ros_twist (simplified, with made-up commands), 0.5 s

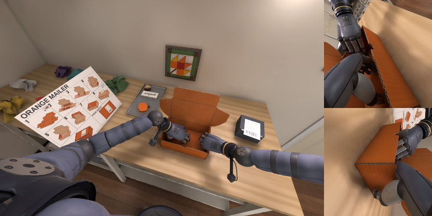R 528 -69 24, 64 8 -77, -8 100 4, 6, tips 12 36 123, 20 57 124, 4 58 124, -13 59 121, -28 59 109. L 486 83 18, 24 -1 -97, -6 100 -3, 61, tips 14 -8 124, 19 -84 125, 4 -84 125, -12 -85 122, -28 -87 109. Base. Camera 117 29 663, 64 25 -73, 37 -93 0

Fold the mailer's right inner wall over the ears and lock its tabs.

right_twist: {linear: {x: 0.000, y: 0.000, z: 0.000}, angular: {x: 0.00, y: 0.00, z: 0.00}}
right_gripper: {position: 0.017}
right_thumb: {thumb_x: 0.001, thumb_y: -0.009, thumb_z: 0.001}
right_index: {index_x: 0.000, index_y: 0.008, index_z: 0.000}
right_middle: {middle_x: 0.000, middle_y: 0.012, middle_z: 0.000}
right_ring: {ring_x: 0.000, ring_y: 0.013, ring_z: 0.000}
right_little: {little_x: 0.000, little_y: 0.013, little_z: 0.000}
left_twist: {linear: {x: 0.000, y: -0.001, z: 0.001}, angular: {x: 0.00, y: 0.00, z: 0.00}}
left_gripper: {position: 0.058}
left_thumb: {thumb_x: 0.000, thumb_y: 0.000, thumb_z: 0.000}
left_index: {index_x: 0.000, index_y: 0.000, index_z: 0.000}
left_middle: {middle_x: 0.000, middle_y: 0.000, middle_z: 0.000}
left_ring: {ring_x: 0.000, ring_y: 0.000, ring_z: 0.000}
left_little: {little_x: 0.000, little_y: 0.000, little_z: 0.000}
cmd_vel: {linear: {x: 0.000, y: 0.000}, angular: {z: 0.000}}
